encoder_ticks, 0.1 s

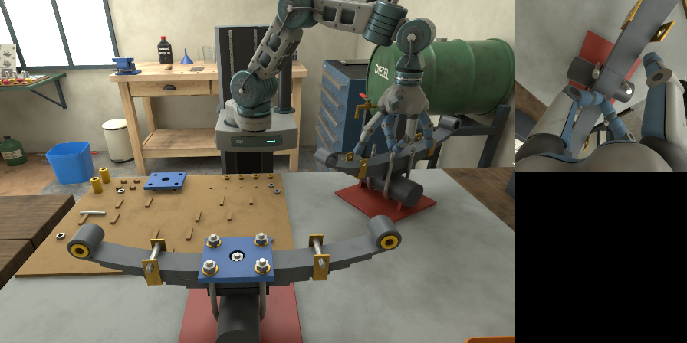R joints -14 -40 28 81 0 71 -135, 478 393 161, 0 0 -100, -99 -16 0, 0, tips 0 -10 154, 98 0 155, 0 9 154, -98 0 155. Torso joints 591. Base. Camera 1216 36 487, -89 1 -46, 2 100 -2
1894,1588,2361,2969,2044,2860,515,0,0,-10,154,98,0,155,0,9,154,-98,0,155,591,0,0,2048

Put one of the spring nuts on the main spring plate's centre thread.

1887,1596,2359,2974,2045,2856,584,0,0,15,135,98,0,155,0,-28,119,-98,0,155,591,0,0,2048
